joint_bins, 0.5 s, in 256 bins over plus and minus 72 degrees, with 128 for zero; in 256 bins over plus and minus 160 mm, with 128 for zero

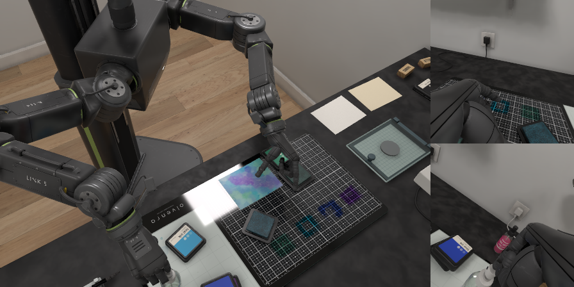R joints 59 131 -57 119 83 -47 53, 330 -579 157, 24 1 -97, 70 -70 17, 0, tips 18 37 68, 15 39 104, 5 37 63, -8 34 56, -19 33 50. L joints 88 -7 -87 73 -122 41 -83, 520 -292 97, -16 -72 -68, -98 22 0, 58, tips 13 8 104, 13 -87 104, 6 -37 63, -8 -34 55, -18 -33 50. Torso joints 497. Camera 473 -802 863, -13 60 -79, 98 21 0

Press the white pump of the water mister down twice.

128 128 122 130 122 132 132 0 128 128 128 128 127 128 128 128 128 128 128 128 128 128 128 128 128 128 128 128 128 128 181 128 128 128 128 128 128 128 128 128 128 128 128 128 128 128 128
